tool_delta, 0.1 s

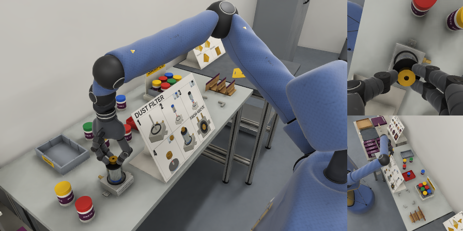R -204 638 663, 0 100 0, -95 0 30, 21, tips 0 -23 176, 15 21 177, -15 20 178. Base. Camera 774, 1 56 83, 100 -1 0

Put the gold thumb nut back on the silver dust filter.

R500500502500500463505t500497500i500503500m500503500 B500500500
